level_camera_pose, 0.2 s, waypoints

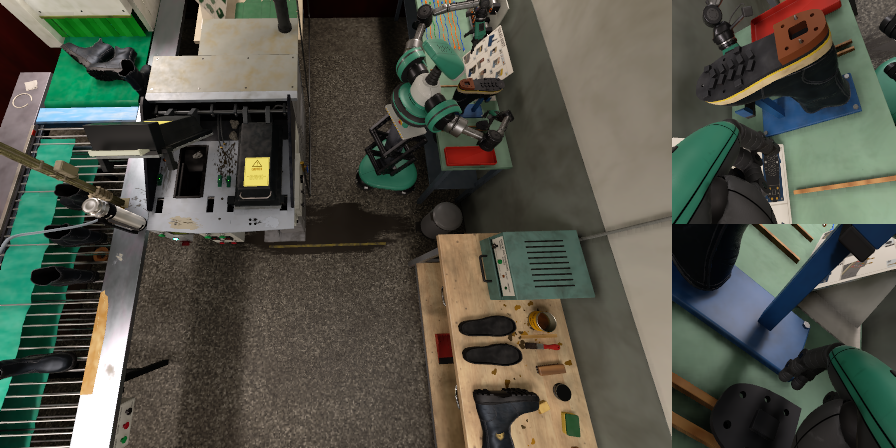R 1106 1618 1227, 0 100 0, -3 0 100, 82, tips 15 -2 125, 24 95 126, 6 95 125, -10 40 66, -21 39 60. L 885 1323 1599, -10 97 22, -38 -24 89, 71, tips 15 12 123, 15 -104 124, 6 -43 74, -10 -40 66, -21 -39 59. Base. Camera 2448, 1 96 27, 100 -1 0
R776904557500600500497500600082t500500500i500500500m500500500r500500500l500500500 L721831650490597522462476589071t500500500i500500500m500500500r500500500l500500500 B500500500

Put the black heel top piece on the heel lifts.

R777909557500600500497500600081 Li501499500l500499499
